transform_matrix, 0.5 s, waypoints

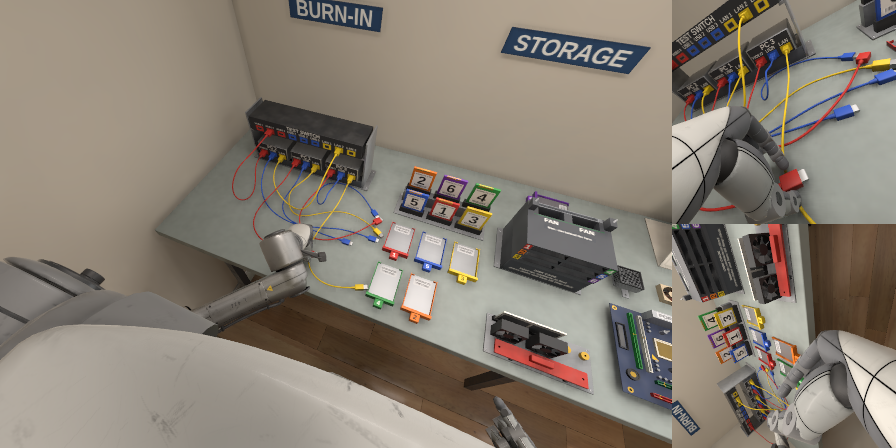R 229 -224 199, 62 71 32, 49 -4 -87, 9, tips 16 33 135, 16 68 135, 7 47 80, -11 44 71. L 469 255 16, 3 -8 -100, -95 -32 0, 16, tips 15 -29 134, 16 -73 135, 6 -48 77, -11 -44 70. Base. Head 22 55. Camera 117 27 747, 53 22 -82, 38 -93 0
right matrix: 0.611 0.487 0.624 0.229 -0.698 -0.040 0.715 -0.224 0.373 -0.872 0.316 0.199; gripper: 0.009; thumb: 0.016 0.033 0.135; index: 0.016 0.068 0.135; middle: 0.007 0.047 0.080; ring: -0.011 0.044 0.071
left matrix: 0.319 -0.947 0.032 0.469 -0.944 -0.321 -0.082 0.255 0.088 -0.004 -0.996 0.016; gripper: 0.016; thumb: 0.015 -0.029 0.134; index: 0.016 -0.073 0.135; middle: 0.006 -0.048 0.077; ring: -0.011 -0.044 0.070
base: 0.000 0.000 0.000
head: 0.385 0.959

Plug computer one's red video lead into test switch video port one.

right thumb: 0.015 0.032 0.134
left matrix: 0.319 -0.947 0.032 0.465 -0.944 -0.321 -0.082 0.268 0.088 -0.004 -0.996 0.023; gripper: 0.015; thumb: 0.016 -0.029 0.134; middle: 0.007 -0.047 0.080; ring: -0.011 -0.044 0.071
